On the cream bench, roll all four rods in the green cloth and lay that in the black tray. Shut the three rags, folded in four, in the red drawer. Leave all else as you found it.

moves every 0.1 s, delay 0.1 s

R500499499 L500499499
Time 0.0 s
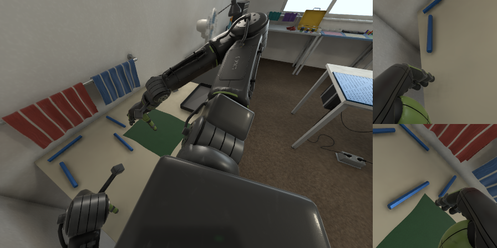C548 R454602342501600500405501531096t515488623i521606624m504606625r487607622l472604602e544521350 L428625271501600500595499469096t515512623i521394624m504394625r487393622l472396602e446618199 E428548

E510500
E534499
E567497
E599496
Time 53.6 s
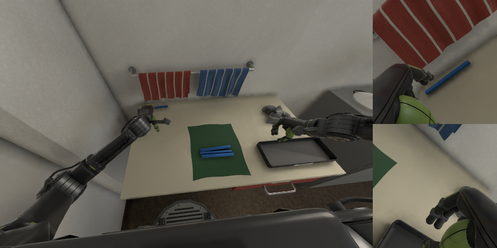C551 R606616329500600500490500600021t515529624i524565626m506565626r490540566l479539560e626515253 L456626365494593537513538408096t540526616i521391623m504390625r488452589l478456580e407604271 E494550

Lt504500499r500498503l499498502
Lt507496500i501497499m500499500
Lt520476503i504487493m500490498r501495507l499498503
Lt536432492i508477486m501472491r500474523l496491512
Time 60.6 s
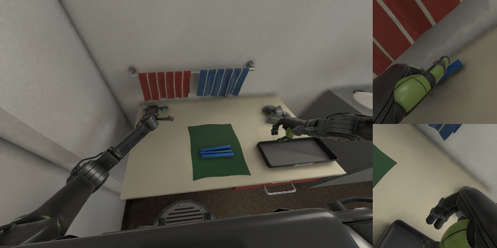C551 R606616329500600500490500600021t515529624i524565626m506565626r490540566l479539560e626515253 L456645387494591541514541410019t569412587i522388622m504369622r487386619l464386595e421605280 E494550

L501501486i500498499
L500501485i500498499
L500501486i500498499r500502501
L501501486i500498499
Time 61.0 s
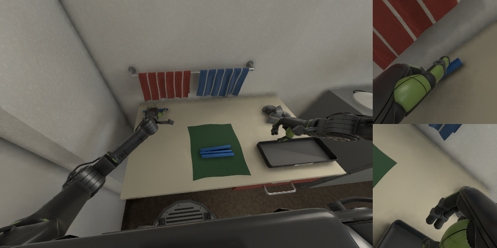C551 R606616329500600500490500600021t515529624i524565626m506565626r490540566l479539560e626515253 L457645381494591541514542410021t569412587i522385620m504369622r487385618l464386595e418607276 E494550

L500501486r499502502
L500502485i500502501e493501493
L500501486i500505502r499502502
L500501486r499502501
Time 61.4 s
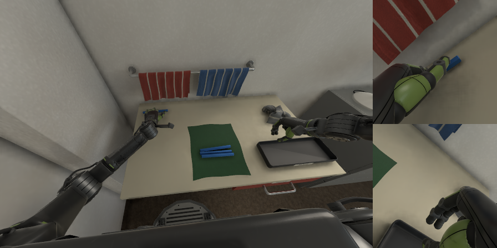C551 R606616329500600500490500600021t515529624i524565626m506565626r490540566l479539560e626515253 L457645376494591541514541410022t569412587i522383619m504368622r487386620l464386595e416609273 E494550

L500500487i500504502r500500499
L501499489i500498499m500498498r501498499
L501499491i500498499m499498498r501499499
L500499493i500498499
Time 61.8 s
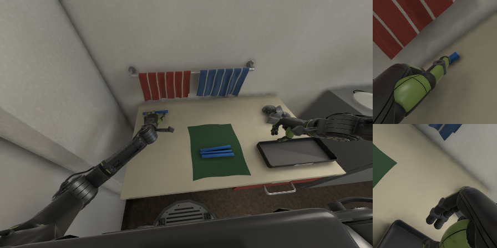C551 R606616329500600500490500600021t515529624i524565626m506565626r490540566l479539560e626515253 L458645370494591541514541410018t569412587i522390623m504368622r486387620l464386595e414610269 E494550

L499499496
Li500498499
Lr500499500
hold
hold
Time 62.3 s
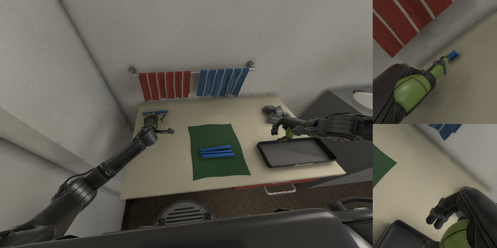C551 R606616329500600500490500600021t515529624i524565626m506565626r490540566l479539560e626515253 L458645368494591540514541410017t569412587i522392623m503370623r487386619l464386595e413610268 E494550

L499496499499500500500i500498499
L499493499
L499488500497501500500
L498484500496501500500i500498499
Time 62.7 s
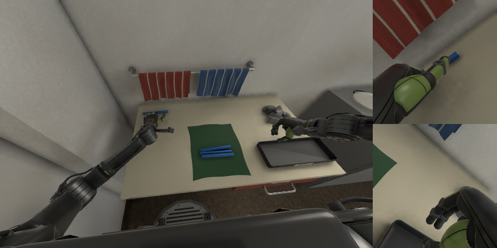C551 R606616329500600500490500600021t515529624i524565626m506565626r490540566l479539560e626515253 L458644368494592539514539409016t569412587i521394624m503370623r487386619l464386595e413610268 E494550

L497479502494501499500
L496477504491501499500
L495478507491501499500i500498499
L494482509492501498500
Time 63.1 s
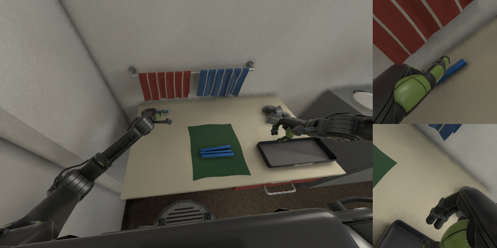C551 R606616329500600500490500600021t515529624i524565626m506565626r490540566l479539560e626515253 L457635370495596529513529405015t568412587i521395624m503370623r487386619l464386595e411605273 E494550

L494487509493501498500
L495491507494500499500i500498499
L497495504
L499497501499500500500
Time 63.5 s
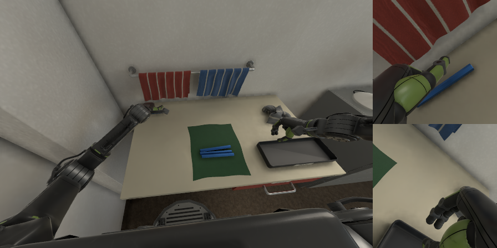C551 R606616329500600500491500600021t515529624i524565626m506565626r490540566l479539560e626515253 L455631373497598519513519403014t568412587i521398625m503370623r487386619l464386595e411600279 E494550

Li500497499
Li500497499
hold
Lt502503502
Lt507521513i501497499m501500500r500508502l500501501
Lt495554531i502497499m502506502r501545498l502524511
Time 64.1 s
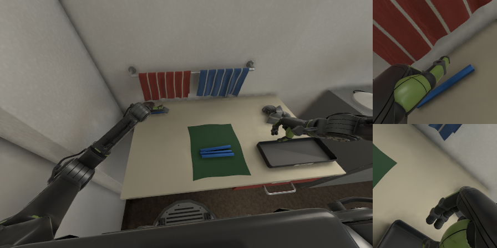C551 R606616329500600500490500600021t515529624i524565626m506565626r490540566l479539560e626515253 L455630373497598519512519403014t569413587i521398625m503370623r487386619l464386595e412600280 E494550

Lt464581536i503496499m503519503r502570472l509558505
Lt444579524m502520501r503560450l513571476
Lt455551508m501513498r502530450l510549456
Lt473526497m500505497r501506471
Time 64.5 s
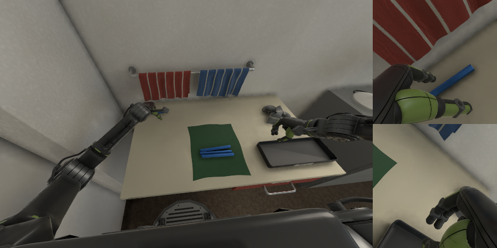C551 R606616329500600500490500600021t515529624i524565626m506565626r490540566l479539560e626515253 L455630373497598519512519403080t544487626i524395625m506388628r489454596l471443601e412600280 E494550

Lt489510497m500502499l505501483
Lt494501499i500501500m500503499l502500493
L499499500t497485501i500512501m500513500r500500499
Lt499484501i500514501
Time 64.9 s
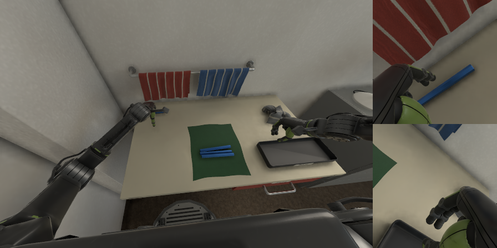C551 R606616329500600500490500600021t515529624i524565626m506565626r490540566l479539560e626515253 L455630373497598519512519403096t516512623i524394624m506394625r490460567l479461562e412600280 E494550

L499500500t500486500i500514500m500513500e498497502
L499500501t500489500i500512500m500512500
L498500502t500486500i500512500m500512500
L499500502t500484500i500513500m500512500
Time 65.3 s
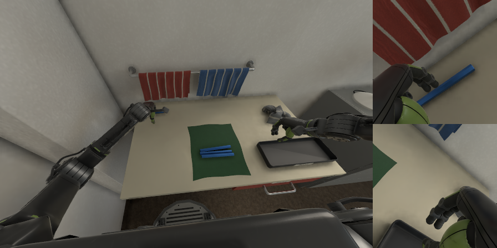C551 R606616329500600500490500600021t515529624i524565626m506565626r490540566l479539560e626515253 L454631374497598519512519403068t515494624i524411625m506409625r490460566l479461559e411599281 E494550

L499500502t500487500i500512500m500512500
L499501502t500491500i500512500m500512500
L499501502t500499500i500505500m500511500
L499501502t500498500i500505500m500505500
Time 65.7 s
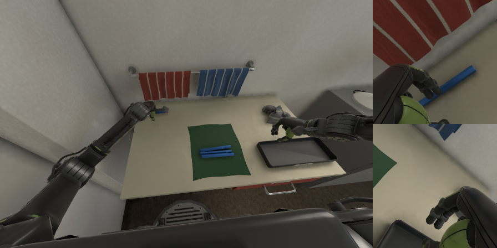C551 R606616329500600500490500600021t515529624i524565626m506565626r490540566l479539560e626515253 L454631375497598519512519403037t515478624i524427625m506425625r490460566l479461559e412598281 E494550

L499501502t500500499i500501500m501500500
L499501502t500495499i499504499m500501499r500500499l500500499
L499500502500501499500t500501500i499500500m500501500r501500500l500499500
L499500502t500497500i500502500m500503500r500500499
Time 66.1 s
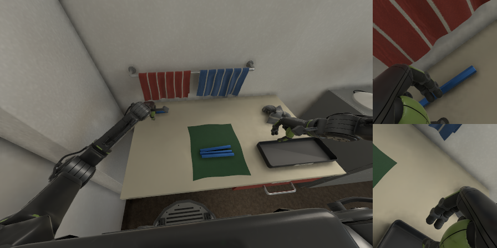C551 R606616329500600500490500600021t515529624i524565626m506565626r490540566l479539560e626515253 L454632377497598519512519403031t515476624i524431625m507429625r490460566l479461559e413598282 E494550

L498500502501500500500t500494499i500503500m500504499r500500497l500499498
L498500502t501489498i500506499m500505498
L499500501t500501500i500499500m500499500r500500501l500501501
L499500500t500505501r500500502l500500501
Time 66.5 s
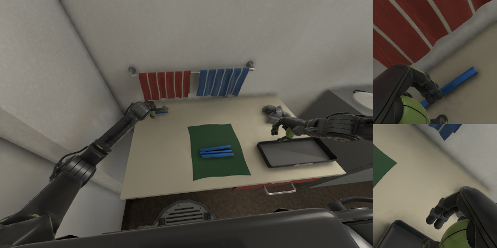C551 R606616329500600500490500600021t515529624i524565626m506565626r490540566l479539560e626515253 L454633378498598519512519403021t515470623i523435625m506434624r490460563l478460558e413598282 E494550

hold
Lm500499501r500500501l501500501
hold
hold
L500499502
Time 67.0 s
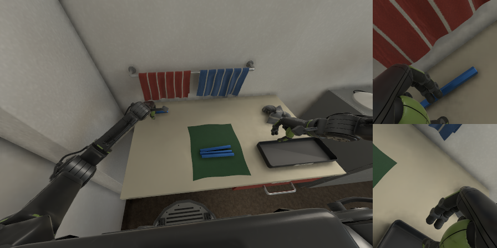C551 R606616329500600500490500600021t515529624i524565626m506565626r490540566l479539560e626515253 L454633378498598519512519403028t515475624i523432625m506431625r490460566l479461560e413598282 E494550

L499499505
L499499507
L498500510
L499500512
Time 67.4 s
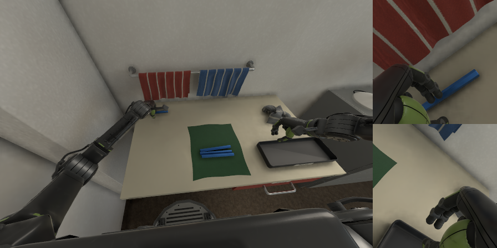C551 R606616329500600500490500600021t515529624i524565626m506565626r490540566l479539560e626515253 L454633381498598519512519403028t515475624i523432625m506431626r490460566l479461560e414598283 E494550

L499502513500500500500
L498503514
L498504513499500500500
L499506509498500500500
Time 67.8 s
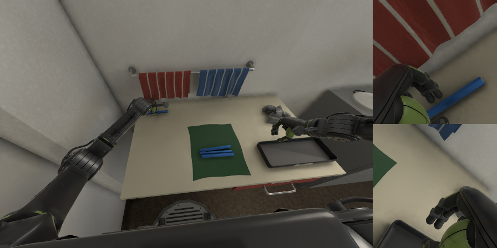C551 R606616329500600500490500600021t515529624i524565626m506565626r490540566l479539560e626515253 L453635387498598519512519402028t515475624i523432625m506431626r490460566l479461560e418596287 E494550

L499507505
L499507502499500500500
L498505500499500499500
L499502499499500499500
